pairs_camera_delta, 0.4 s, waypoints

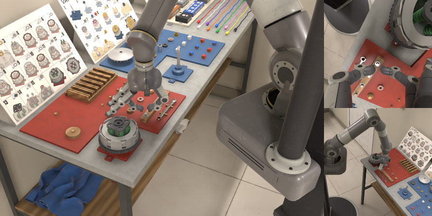R -58 6 1309, -1 79 61, -100 3 -6, 11, tips 0 -19 158, 30 124 157, 0 16 160, -30 122 160. Base. Camera 862, 1 -79 -61

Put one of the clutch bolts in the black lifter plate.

position x=+0 y=+12 z=+8 rotation rx=+0.0 ry=+0.4 rz=+0.3 grip=+1 thumb thumb_x=+0 thumb_y=+0 thumb_z=+0 index index_x=+0 index_y=+0 index_z=+0 middle middle_x=+0 middle_y=+0 middle_z=+0 ring ring_x=+0 ring_y=+4 ring_z=-4 | base forward=+0 left=+0 turn_left=+0.0
